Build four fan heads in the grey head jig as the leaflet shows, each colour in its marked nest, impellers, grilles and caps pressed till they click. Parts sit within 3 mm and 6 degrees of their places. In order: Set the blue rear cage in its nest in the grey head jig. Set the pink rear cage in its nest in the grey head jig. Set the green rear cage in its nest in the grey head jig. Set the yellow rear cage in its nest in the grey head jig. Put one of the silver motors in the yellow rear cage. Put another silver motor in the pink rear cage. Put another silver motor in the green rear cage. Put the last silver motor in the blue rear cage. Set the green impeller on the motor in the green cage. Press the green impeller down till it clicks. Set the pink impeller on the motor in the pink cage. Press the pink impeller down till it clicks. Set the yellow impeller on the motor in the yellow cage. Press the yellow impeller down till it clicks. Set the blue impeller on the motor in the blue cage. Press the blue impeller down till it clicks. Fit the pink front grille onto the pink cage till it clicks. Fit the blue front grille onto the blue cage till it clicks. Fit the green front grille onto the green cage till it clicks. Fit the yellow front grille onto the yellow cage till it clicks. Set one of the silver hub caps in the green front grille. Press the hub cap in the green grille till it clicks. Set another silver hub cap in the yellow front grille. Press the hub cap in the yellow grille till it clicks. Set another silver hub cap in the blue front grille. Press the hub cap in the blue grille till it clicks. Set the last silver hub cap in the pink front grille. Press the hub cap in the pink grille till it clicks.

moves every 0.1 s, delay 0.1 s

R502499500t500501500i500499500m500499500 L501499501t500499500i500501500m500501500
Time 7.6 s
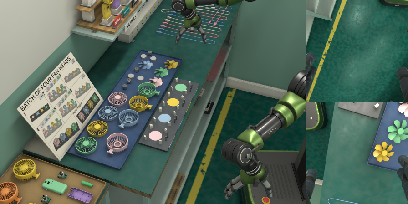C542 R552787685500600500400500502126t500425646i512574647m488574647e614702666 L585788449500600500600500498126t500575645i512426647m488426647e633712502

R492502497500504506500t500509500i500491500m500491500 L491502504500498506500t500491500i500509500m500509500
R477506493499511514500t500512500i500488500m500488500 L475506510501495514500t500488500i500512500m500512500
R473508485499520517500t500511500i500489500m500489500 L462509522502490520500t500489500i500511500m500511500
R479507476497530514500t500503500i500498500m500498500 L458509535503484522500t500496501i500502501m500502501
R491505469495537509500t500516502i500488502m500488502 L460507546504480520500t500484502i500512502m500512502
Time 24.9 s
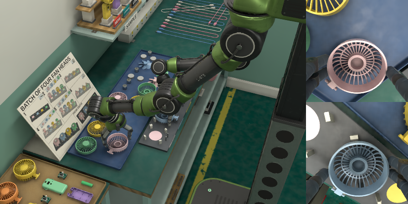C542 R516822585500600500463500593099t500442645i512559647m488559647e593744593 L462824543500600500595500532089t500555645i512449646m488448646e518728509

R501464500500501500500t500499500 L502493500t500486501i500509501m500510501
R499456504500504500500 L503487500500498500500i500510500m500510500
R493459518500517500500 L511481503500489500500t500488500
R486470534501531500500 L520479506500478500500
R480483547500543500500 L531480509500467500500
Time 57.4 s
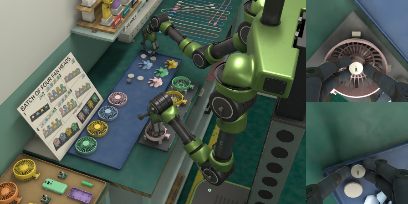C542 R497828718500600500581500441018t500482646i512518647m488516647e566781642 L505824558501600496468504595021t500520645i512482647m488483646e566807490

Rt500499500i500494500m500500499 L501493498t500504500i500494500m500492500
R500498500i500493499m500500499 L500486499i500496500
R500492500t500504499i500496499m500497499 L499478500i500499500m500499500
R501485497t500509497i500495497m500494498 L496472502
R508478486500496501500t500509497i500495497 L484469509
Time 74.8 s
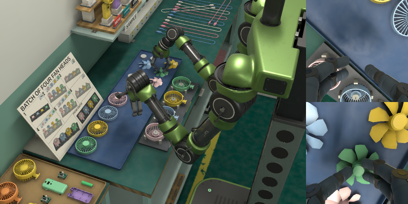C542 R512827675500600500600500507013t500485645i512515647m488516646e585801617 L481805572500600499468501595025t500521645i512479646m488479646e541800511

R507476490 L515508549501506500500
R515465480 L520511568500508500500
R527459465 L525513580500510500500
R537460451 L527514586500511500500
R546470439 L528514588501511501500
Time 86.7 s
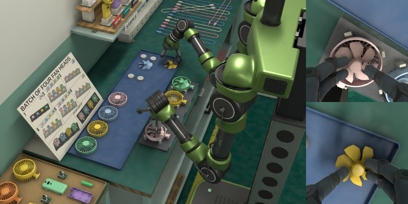C542 R526827693500600500600500507025t500478646i512521647m488521647e587799625 L505817557500600500495500600026t500522645i512479646m488479646e563807493

L501487489496500499500t500501500
L501493485494500499500t500501501i500499501
L501499484493500499500
L501507488
L501513492
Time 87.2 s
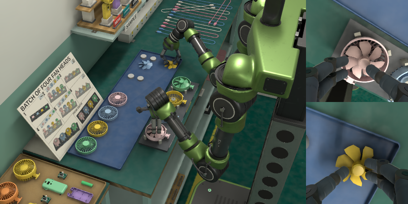C542 R526827693500600500600500507025t500478646i512521647m488520647e587799625 L505815553501600494495506600028t500523646i512478647m488479646e562807494

L501516496
L501516497
R501502499500500500500t500499500
L500514496
Rm500501500 L500513496t500503502
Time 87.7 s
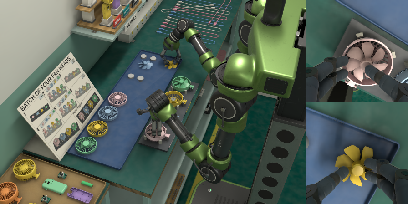C542 R526827693500600500600500507025t500478646i512520647m488520647e587798625 L505817553500600495495505600026t500521644i512478647m488479646e563807493

hold
Lt500504503
hold
Rt500504500i500497500m500497500 L500511496t500510503i500495499m500494500
Rt500505500i500495500m500496500 L500506497t500521503i500487499m500486500
L500500499t500534502i500479500m500479500
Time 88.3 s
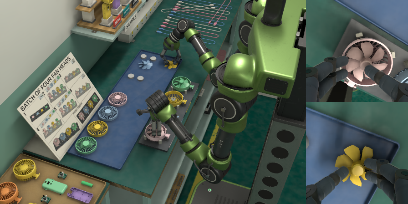C542 R526827693500600500600500507025t500478646i512520647m488520646e587799625 L505817553500600496495504600027t500521644i512477647m488478646e563807493

Rt500506500i500495500m500495500 L497493503t500545499i500474500m500474500
Rt500506500i500495500m500496500 L492487507498500500500t500550494i500474500m500474500
Rt500505500i500499500m500501500 L482479515500500500500t500518498
Rt500506500m500501500 L471478523502500500500t500497501
Rt500503499i500497499m500497499 L457478533503499500500t500487503
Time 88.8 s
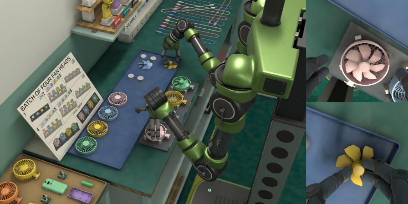C542 R526827693500600500600500507015t500484646i512516647m488517647e587799625 L502813555501600494495506600112t500572643i512443647m488443647e556806498

R501501499t500506497i500494498m500493498 L447476540505499501500
R501496499i500493498 L449478538505499501500
R501488499m500493498 L457481532504499501500
R501477498 L473488520
R501468495t500506498
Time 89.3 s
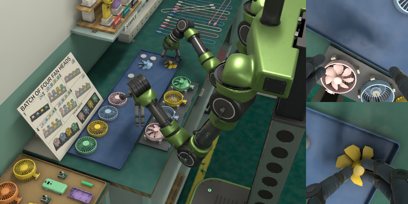C542 R526825693500600500600500507013t500485645i512515647m488515646e587798626 L484805569501600499494501600103t500561645i512441647m488441647e539800510

R501465482500497500500
R501465465500494500500 L499498500
R501468444500490500500
R501470429500488500500
R501472420500486500500
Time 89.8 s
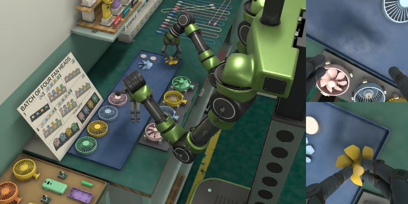C542 R526813683500600500599500513013t500485645i512515647m488515646e587800621 L482804571500600499493501600103t500561645i512441647m488441647e538800511

R501475415500485500500
R501480412500485501500
R502486411501485501500
R502492410501484501500
R502498410500484501500
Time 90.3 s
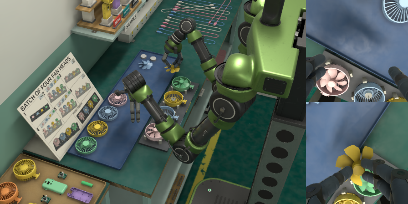C542 R526805650499600502595501532013t500485645i512515647m488515646e592805607 L482804571500600499493501600103t500561645i512441647m488441647e538799511

R501509412498484500500
R501519417497486498500
R501525430497488498500
R501526447498491498500
R501519467499494500500
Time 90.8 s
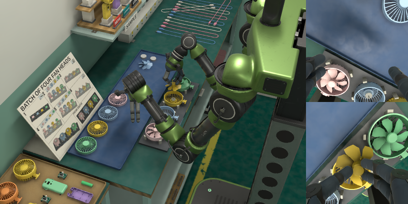C542 R527809619500600501587500549013t500485645i512515647m488515646e603807594 L482804570500600499493501600103t500561645i512441647m488441647e538799511

hold
hold
hold
hold
R501500499
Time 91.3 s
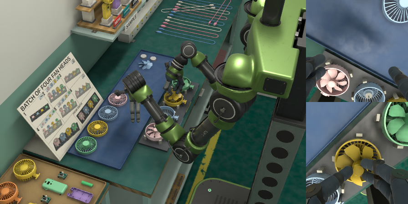C542 R527813613500600500585500553013t500485645i512515647m488515646e606807593 L482804570500600499493501600103t500561645i512441647m488441647e538799511

R501501499
R501505499
R501509498
R501512498
R501512498
R501508499
